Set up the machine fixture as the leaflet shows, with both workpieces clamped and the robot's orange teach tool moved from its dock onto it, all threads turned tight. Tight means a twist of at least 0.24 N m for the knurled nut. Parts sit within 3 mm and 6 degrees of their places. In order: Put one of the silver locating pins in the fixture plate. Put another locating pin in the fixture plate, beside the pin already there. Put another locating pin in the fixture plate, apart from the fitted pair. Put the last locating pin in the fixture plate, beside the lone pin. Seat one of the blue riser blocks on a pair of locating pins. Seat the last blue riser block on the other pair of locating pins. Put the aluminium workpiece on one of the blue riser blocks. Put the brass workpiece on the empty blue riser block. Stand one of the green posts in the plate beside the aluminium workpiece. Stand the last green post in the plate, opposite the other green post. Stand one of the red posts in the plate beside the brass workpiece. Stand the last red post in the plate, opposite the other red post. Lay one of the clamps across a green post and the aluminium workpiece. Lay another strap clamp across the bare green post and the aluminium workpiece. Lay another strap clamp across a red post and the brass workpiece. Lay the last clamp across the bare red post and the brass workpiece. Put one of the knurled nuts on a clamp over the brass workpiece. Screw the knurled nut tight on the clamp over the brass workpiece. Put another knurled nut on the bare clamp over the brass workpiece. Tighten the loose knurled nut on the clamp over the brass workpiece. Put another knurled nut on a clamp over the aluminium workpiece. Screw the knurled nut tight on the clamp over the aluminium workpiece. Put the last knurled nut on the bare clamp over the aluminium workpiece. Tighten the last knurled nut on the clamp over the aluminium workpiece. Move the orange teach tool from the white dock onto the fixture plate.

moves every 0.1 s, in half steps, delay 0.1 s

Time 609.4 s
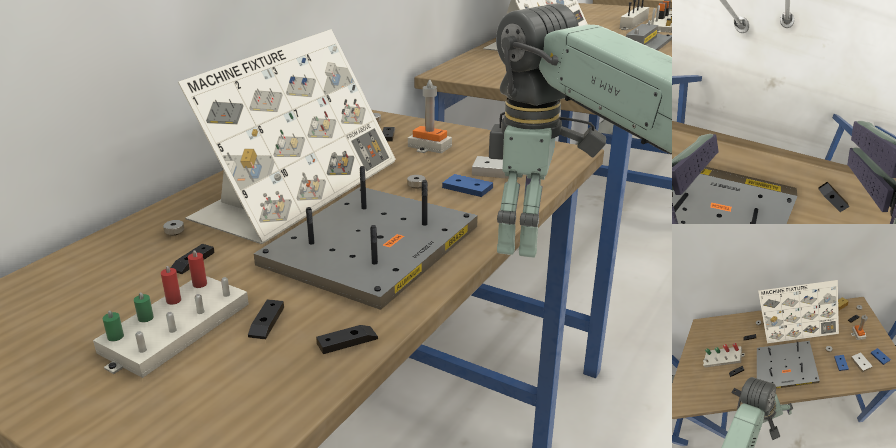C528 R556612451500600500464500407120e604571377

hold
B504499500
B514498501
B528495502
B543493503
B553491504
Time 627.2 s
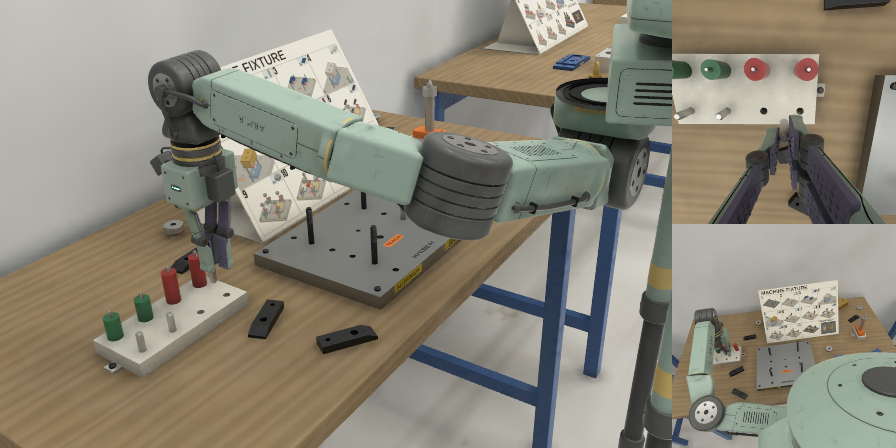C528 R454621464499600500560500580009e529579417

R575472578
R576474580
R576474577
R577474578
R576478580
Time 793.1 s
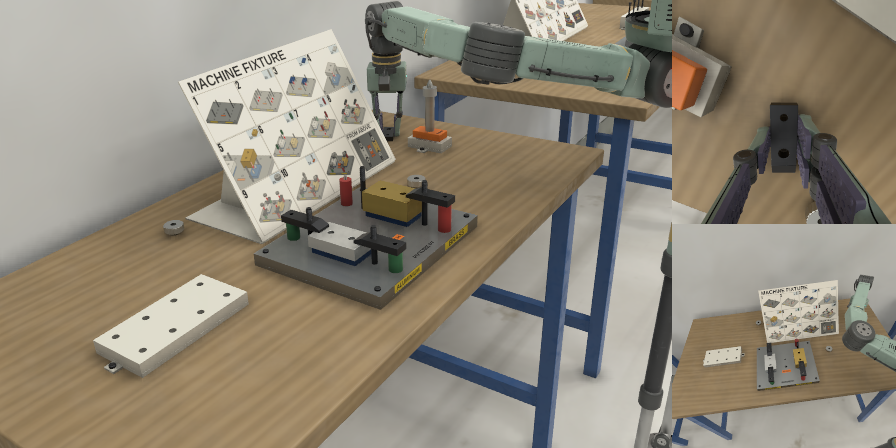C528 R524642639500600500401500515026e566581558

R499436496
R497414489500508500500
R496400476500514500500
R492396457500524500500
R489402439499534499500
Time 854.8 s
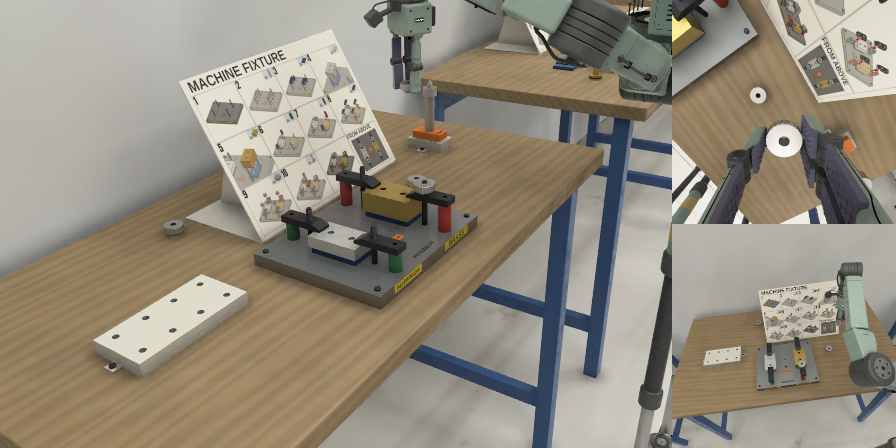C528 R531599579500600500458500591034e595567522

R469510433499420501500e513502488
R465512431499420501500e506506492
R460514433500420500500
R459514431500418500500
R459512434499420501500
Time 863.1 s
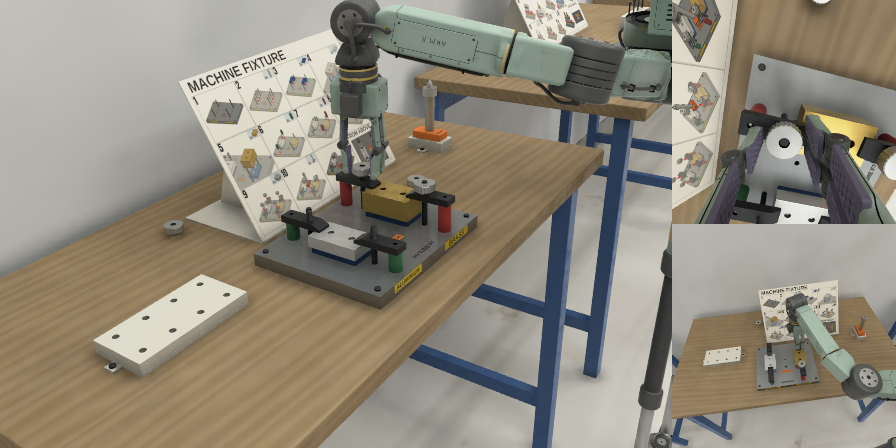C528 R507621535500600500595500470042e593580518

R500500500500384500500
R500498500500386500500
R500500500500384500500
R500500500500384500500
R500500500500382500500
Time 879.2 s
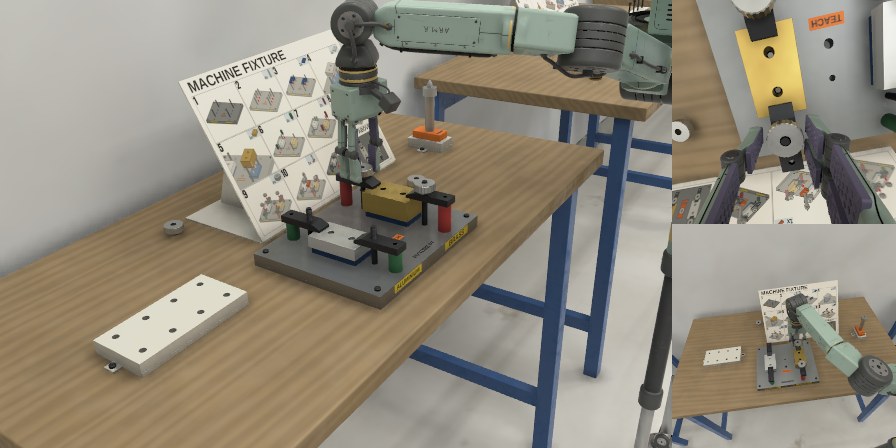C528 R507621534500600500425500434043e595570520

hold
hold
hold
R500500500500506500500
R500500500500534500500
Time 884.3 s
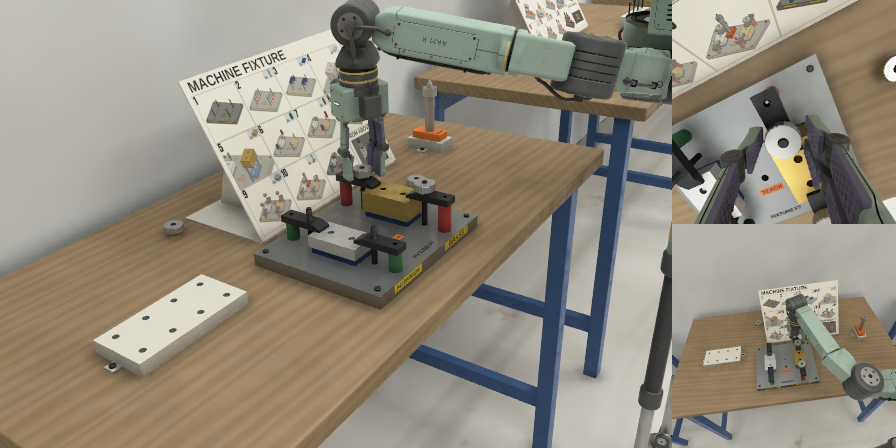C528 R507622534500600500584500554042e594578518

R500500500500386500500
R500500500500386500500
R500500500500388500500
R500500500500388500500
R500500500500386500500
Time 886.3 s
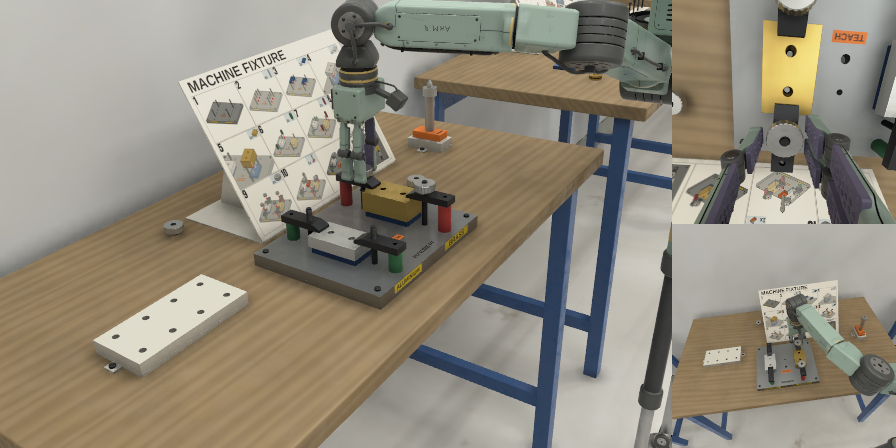C528 R507622534500600500445500416042e596568521

R500500500500502500460
R500500500500502500460
R500500500500500500461
hold
hold
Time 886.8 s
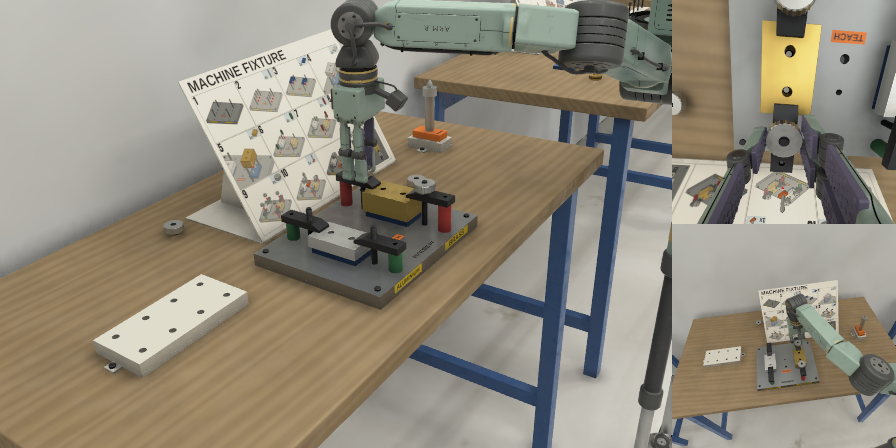C528 R507622534500600500445500416034e596568521

R501500501500518500500
R501500501500550500500
R501500501500582500500
R501500501500602500500
R501500501500612500500
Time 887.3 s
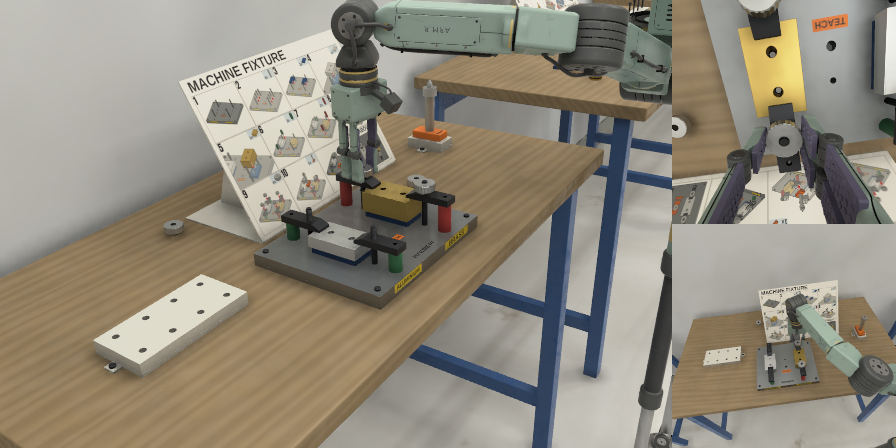C528 R507622534500600500422500437034e596570520

R501500501500616500500
R501500501500616500500
R501500501500614500500
R501500501500616500500
R501500501500616500500
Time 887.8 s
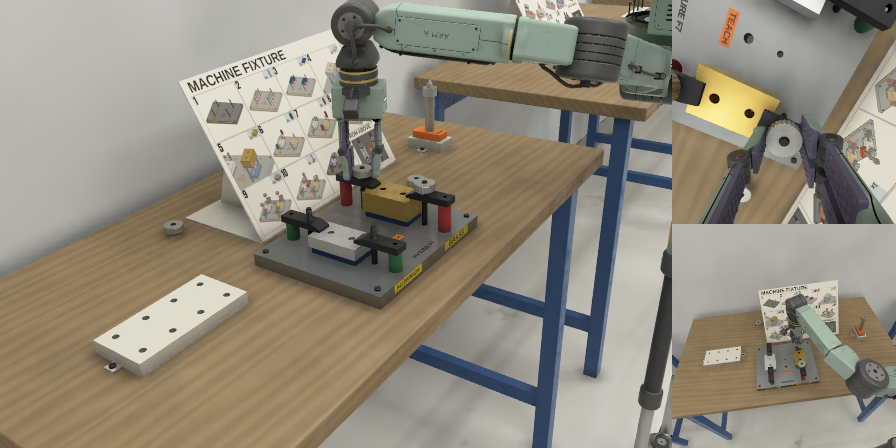C528 R507622534500600500405500531034e595574519

R501500501500614500500
R501500501500614500500
R501500501499612499500
R501500501499614499500
R501500501500616500500
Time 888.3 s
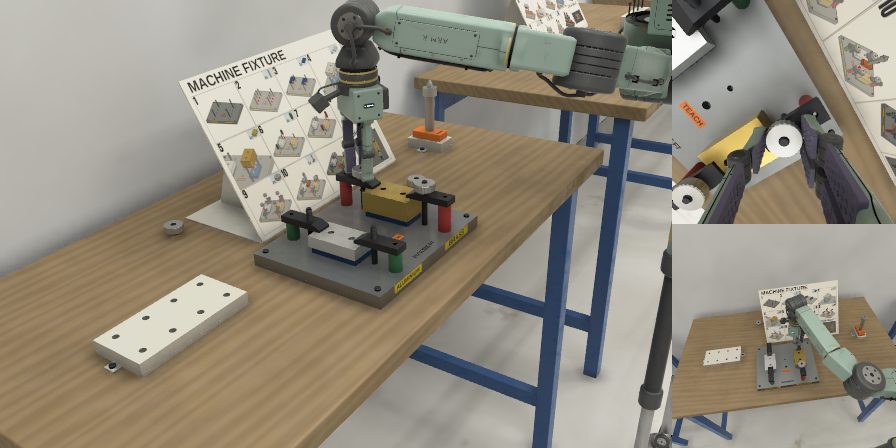C528 R507622534500600500476500597034e594577518

R501500501500614500500
R501500501500616500500
R501500501500616500500
R501500501500616500500
R501500501500616500500
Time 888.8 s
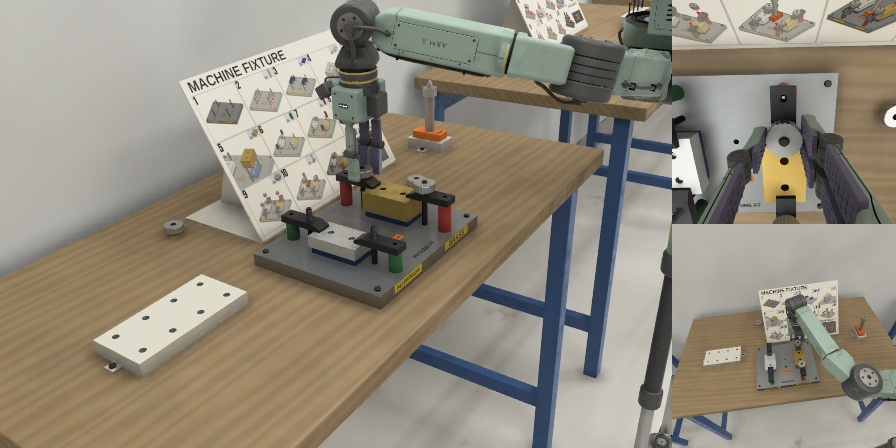C528 R507622534500600500570500572034e593580518

R501500501499614501500
R501500501499616501500
R501500501500616500500e500498500
R501500501500614500500
R501500501500614500500e504498499
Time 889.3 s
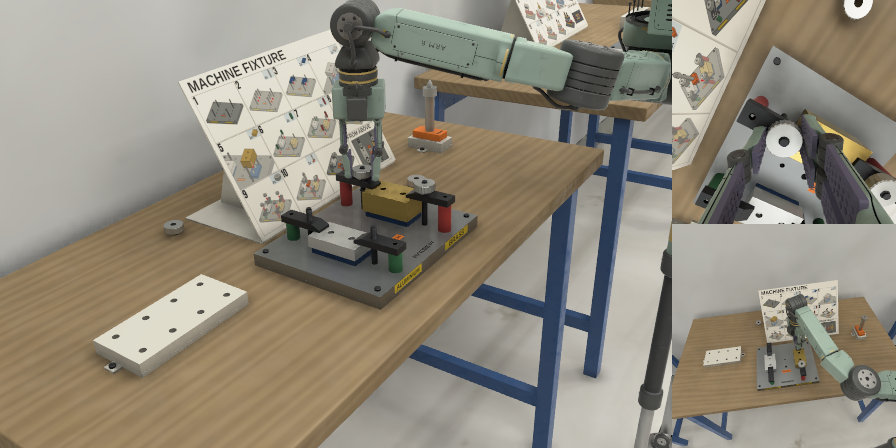C528 R506622534500600500598500478034e593582517

R501500501500616500500
R500500500500610500500
R500500500500598500500
R501500501499576499500
R500500500499552499500
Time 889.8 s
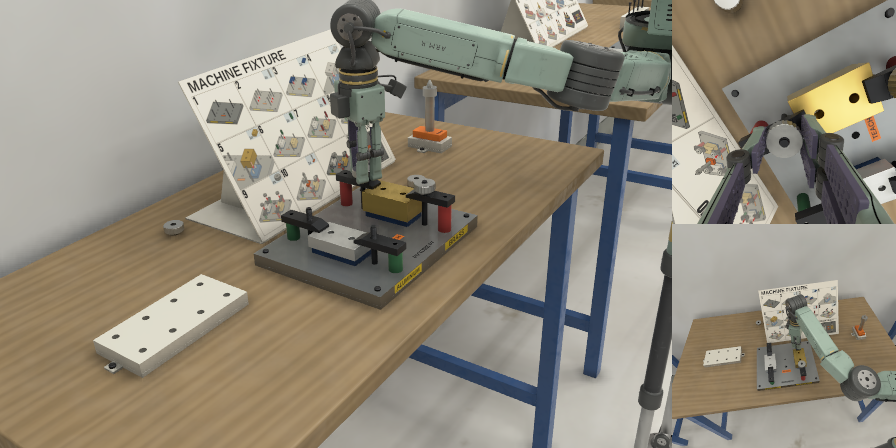C528 R507622534500600500537500407034e593582517

R499500501500534500500
R499500501500520500500
R501500501500510500500
R501500501500506500500
hold
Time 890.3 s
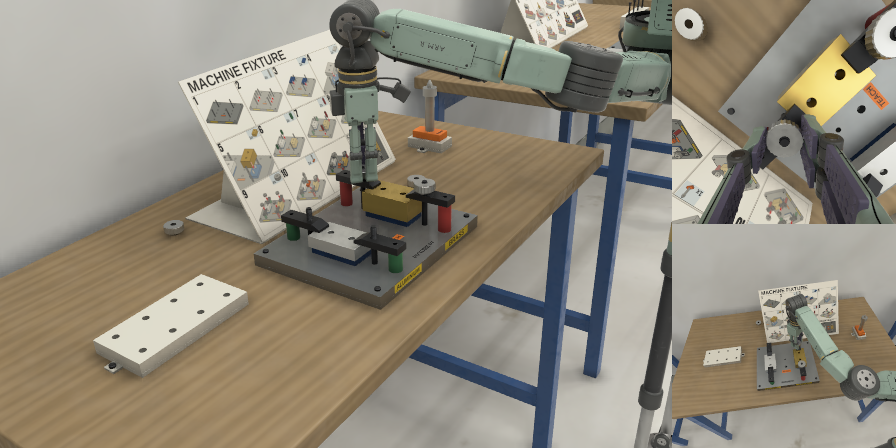C528 R506622534500600499510499400034e592583517

hold
R501500501500510500500
R501500501500518500500
R500500500500518500500
R500500500500514500500
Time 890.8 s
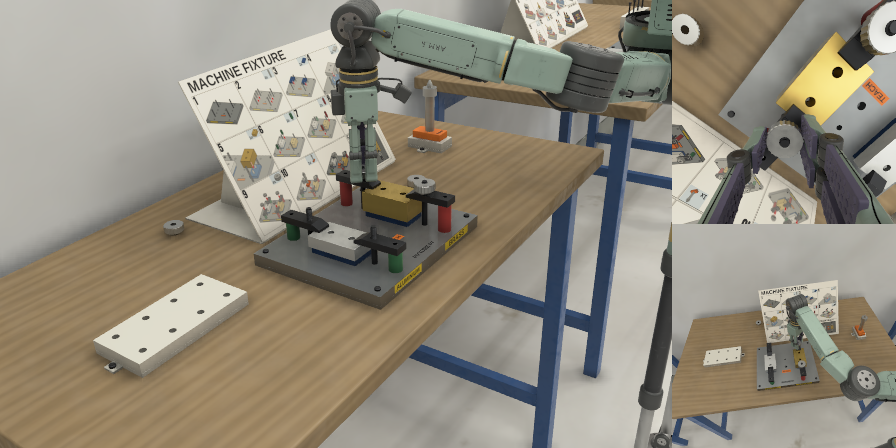C528 R507622534500600499504499400034e593583517

R500500500500510500500
hold
hold
R499500501500502500510
R499500501500502500508
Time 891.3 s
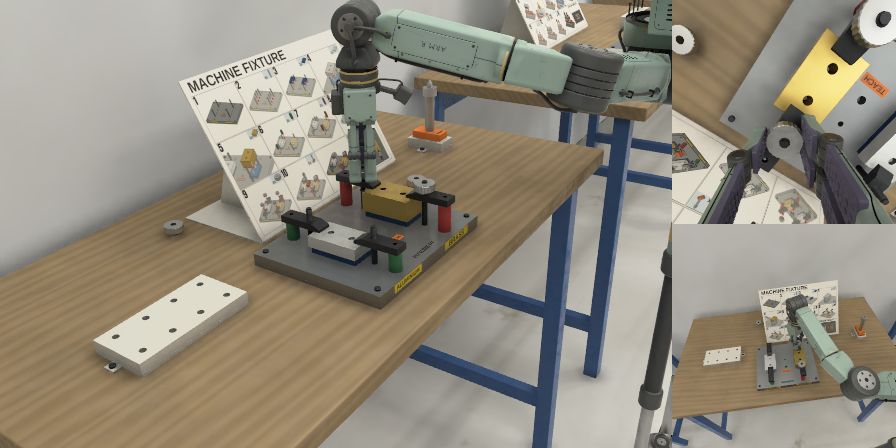C528 R507622534500600500497500400034e593583517

hold
R501500499500500500500
R501498499
R500490500
R500480500
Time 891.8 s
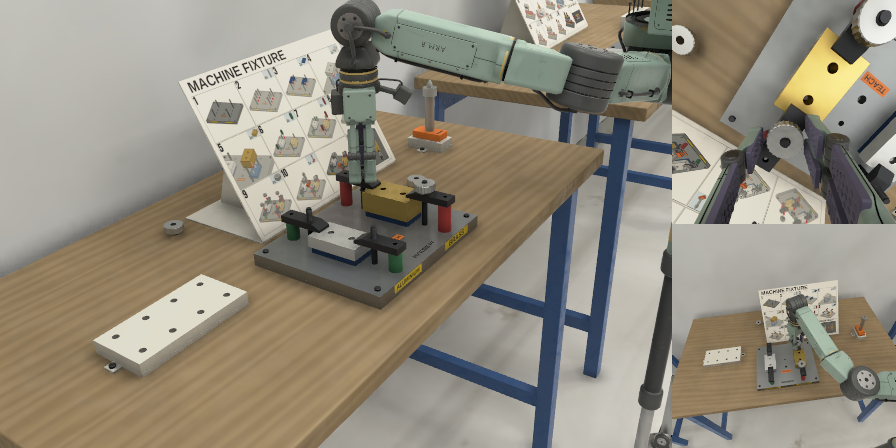C528 R507622534500600500497500400042e593583517

R503464503501496499500
R507454507501490499513
R515460522500478500500
R528474535500462500500
R539496546500446500500
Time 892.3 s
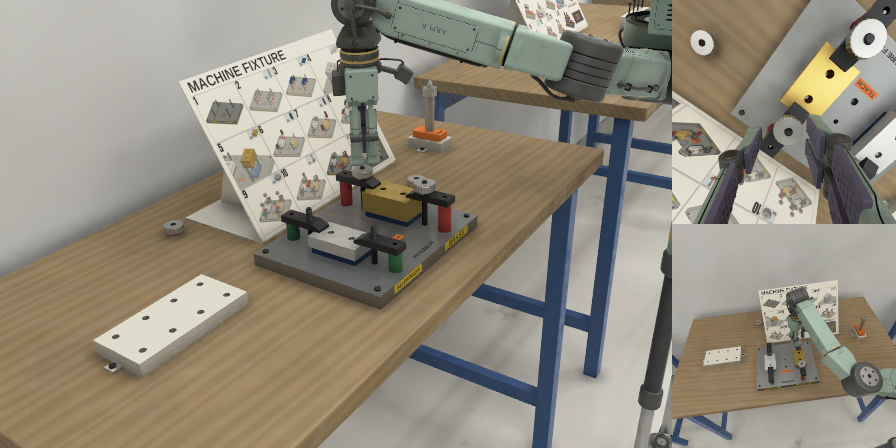C528 R508613536500600500505500400048e593578519

R545512556500434500500
R549528563500428500500
R550536561500430500500
R551542562501428499500
R550542561501430499500
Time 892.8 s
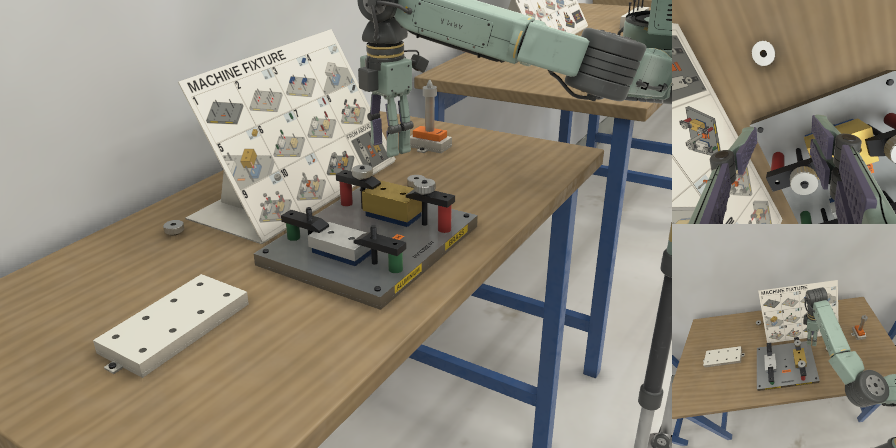C528 R520617551499600499558500418055e599578514

R547542558501436499500
R540540550501442499500
R532536542503454500500
R522532529503466500500
R515528519501478499500
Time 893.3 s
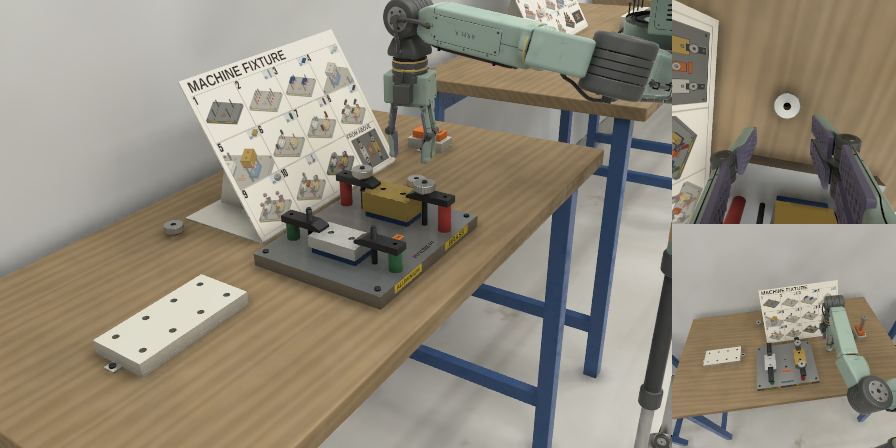C528 R532628565500600500593500462055e603578511

R510518510501488499500
hold
R501502501
hold
hold
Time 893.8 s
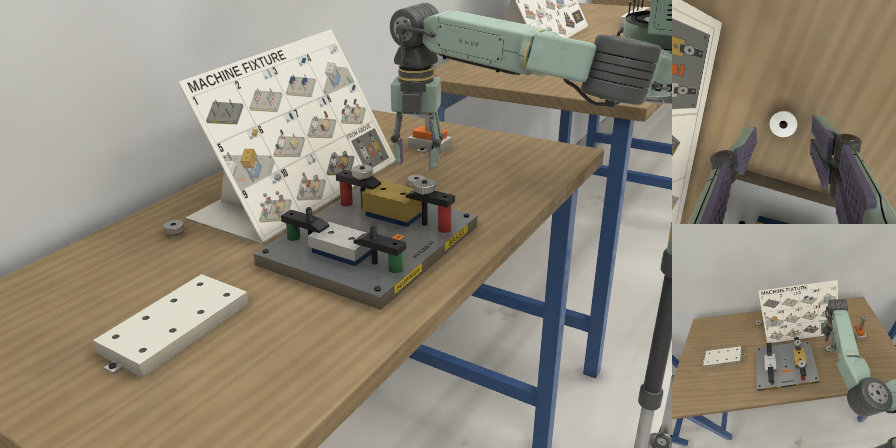C528 R533631567500600501595500470055e603579511

R500506500
R499514499
R499526499
R500536500
R500538500
R500534500499500501476
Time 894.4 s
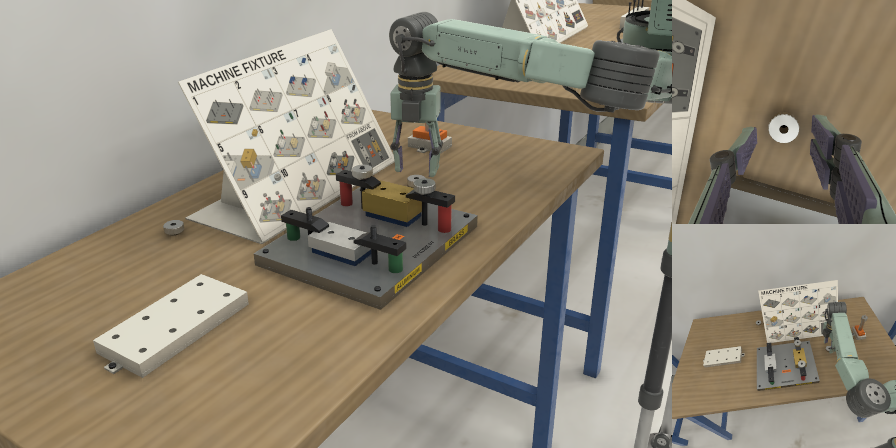C528 R533636567500600501595500470055e603581510

R499526499
R500516500500500500500e500500500
R500508500
hold
hold
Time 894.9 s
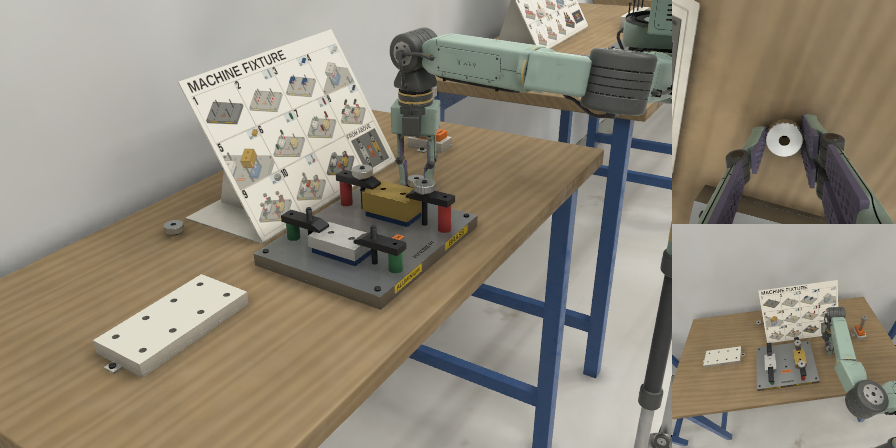C528 R533642567500600500595500470035e603583510

R501492501500498500500
R503482503500496500500
R507466507500488500500
R513456510500476500500
R524456519500456500500
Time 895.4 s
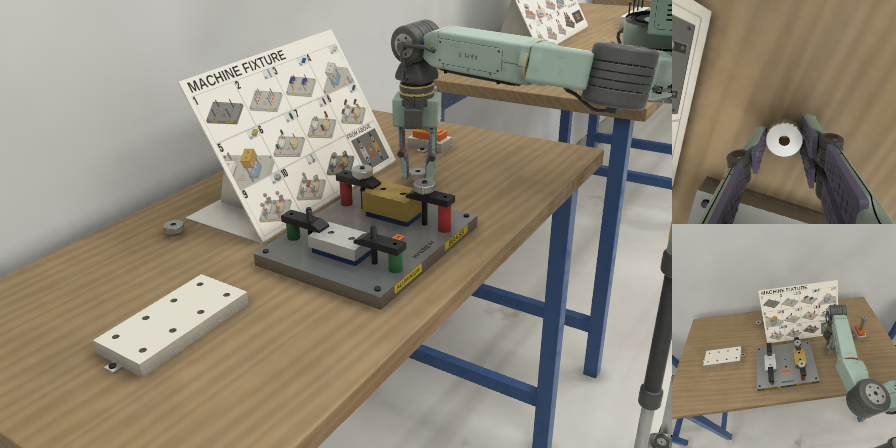C528 R534637568500600500597500476034e603581510

R535468528500440500500
R540474533500428500500
R540478533500426500500e510476504
R542478535501424499500e506490500
R543480534501424499500e506492500
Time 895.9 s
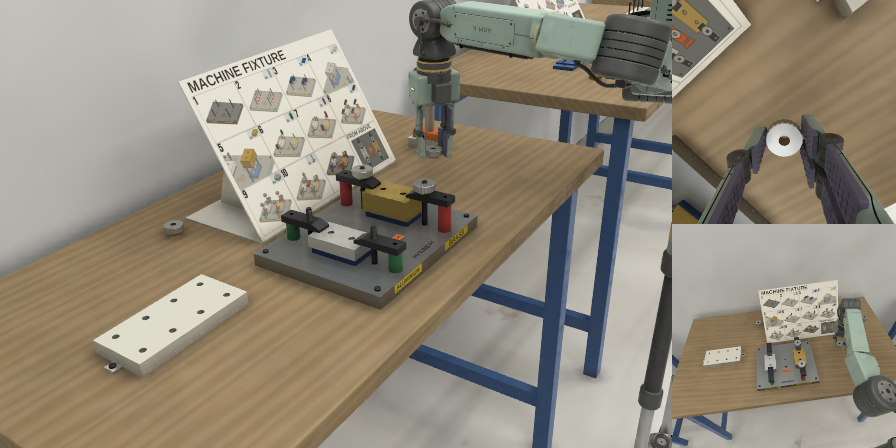C528 R543630575499600500595501532034e607572511

R543480534501424499500e501496501
R542480535500424500500e501492504
R543480536501422499500e497500503
R542478535500422497500e496494504
R542478535501424499500e493498504
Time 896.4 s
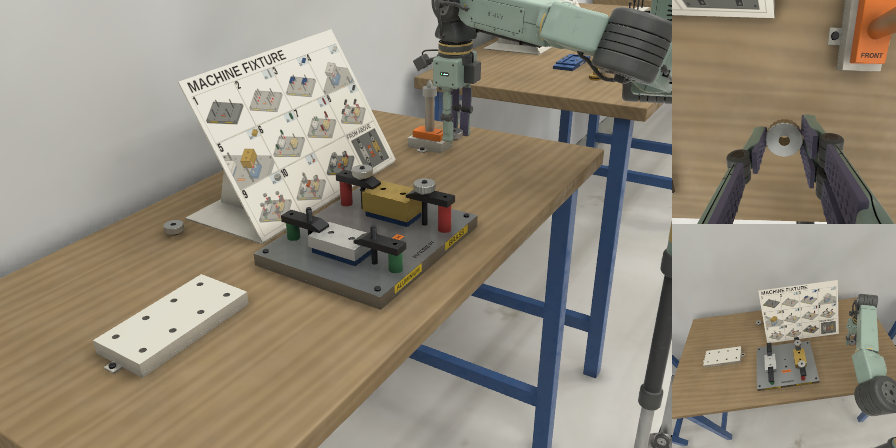C528 R554624584500600500552500585034e608570511

R542480535500424500500e496490507
R543482534500424500500e493494510
R542480532499426499500e496486510
R540478533501426499500e493490510
R542478535501422499500e487494510
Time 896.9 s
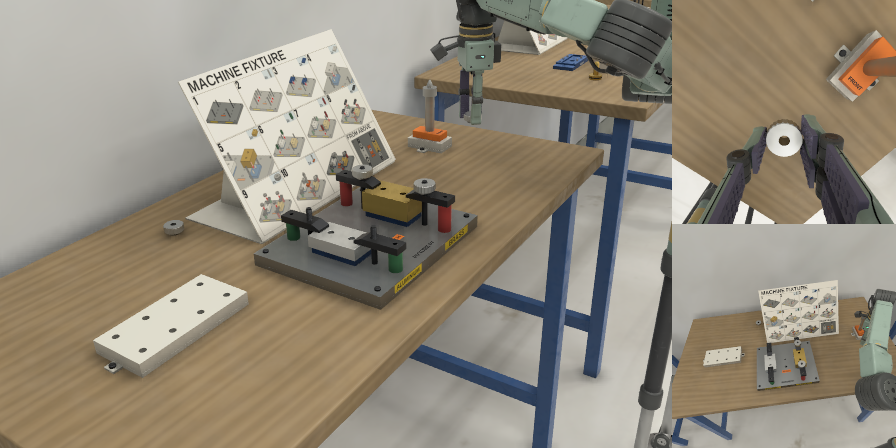C528 R565619593500600499487501599034e606568513

R542480535501424499500e486496511
R542480535500426500500e483496514
R539482532500430500500e480500514
R536482529501434499500e480500514
R528486523500446497500e483498511
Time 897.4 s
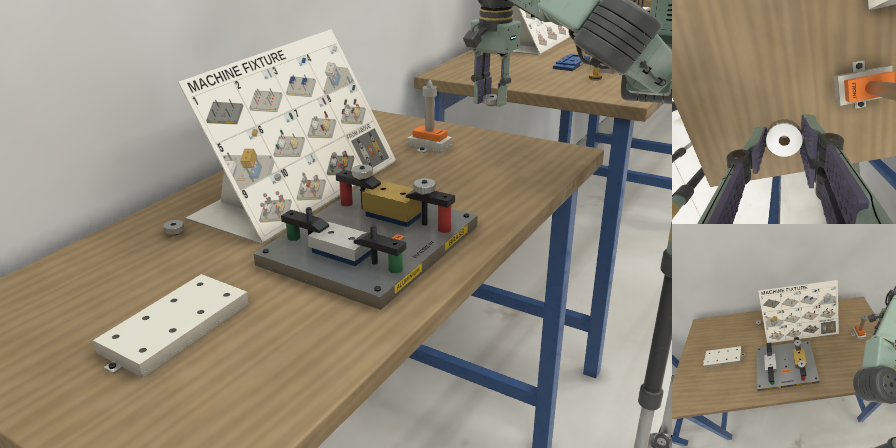C528 R576614602499600500429500571034e603567516

R522490517499458499500e484500510
R515494513500472500500e491498508
R510494507500484500500
R506496503501492499500
hold
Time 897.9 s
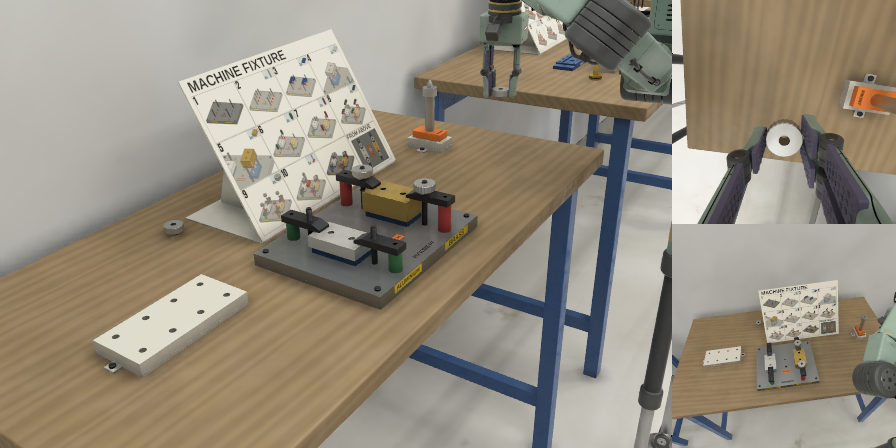C528 R581612606500600500412500548034e600566519

hold
hold
Re483520502
Re467542504
Re464546506
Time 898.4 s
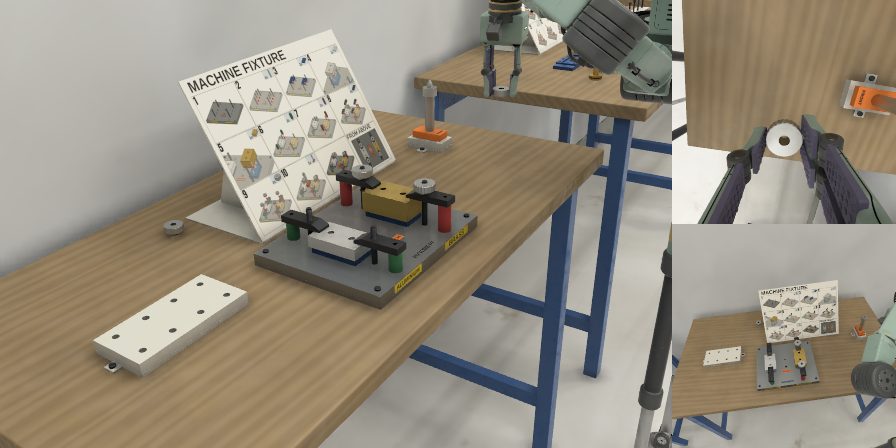C528 R581612606500600500412500547034e599567518

Re476530507
R500500500499500501500
hold
hold
hold
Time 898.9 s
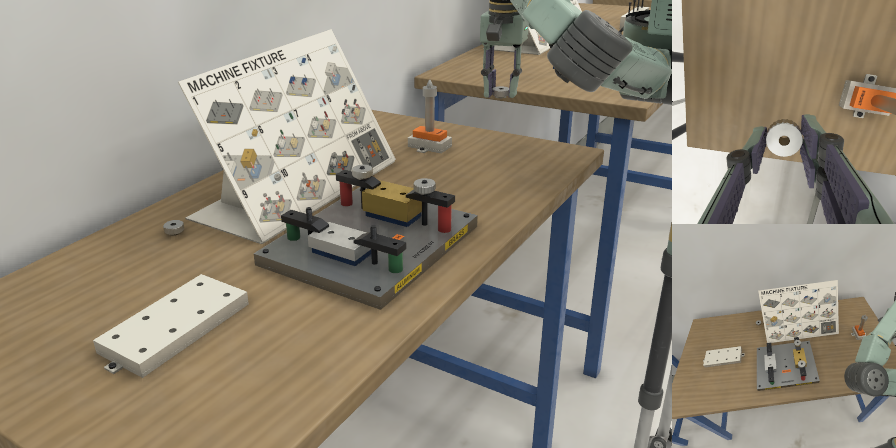C528 R581612606500600500412500547034e594574519

B500501500
R500498500 B500503501
B501507503
B502512506
B502517507
B503521509
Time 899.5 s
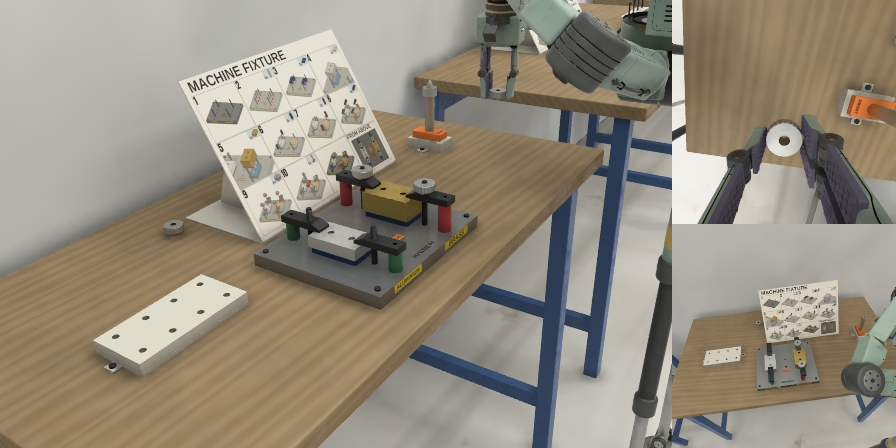C528 R577612601500600500411500546034e592573515

B503525510
B503528512
B503531513
B504534515
B505537516
